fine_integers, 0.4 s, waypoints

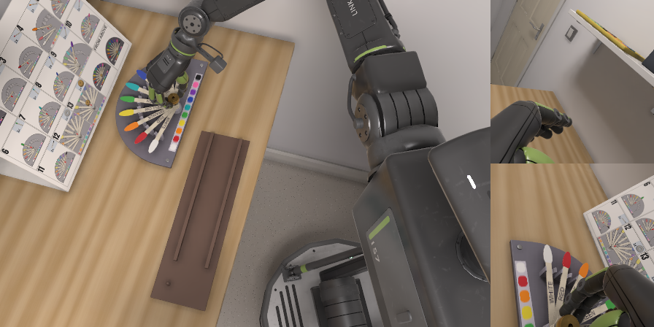R 384 -522 62, -2 0 -100, 91 40 -2, 19, tips 14 30 123, 24 64 125, 7 64 125, -10 40 59, -21 40 54. L 491 130 412, 70 -62 -35, -65 -76 3, 96, tips 15 12 123, 21 -106 124, 4 -106 125, -13 -107 122, -28 -104 102. Base. Camera 309 59 1035, -6 -37 -93, -98 18 -1
38422,-52232,6244,-17064,-26182,234,1871,1435,3042,12350,2427,6379,12537,658,6447,12491,-965,4034,5905,-2091,3982,5359,49143,12982,41197,21476,-7660,14760,9600,1503,1197,12309,2112,-10564,12424,399,-10617,12530,-1256,-10691,12154,-2815,-10436,10223,0,0,0

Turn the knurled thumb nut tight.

38442,-52302,6221,-21194,-23122,131,507,1734,4423,11957,2230,5604,12289,566,5675,12148,-1013,4170,5636,-2089,4032,5163,49136,12896,41204,21465,-7660,14773,9600,1502,1195,12310,2112,-10563,12425,399,-10616,12531,-1257,-10693,12153,-2815,-10435,10223,-1,5,-1
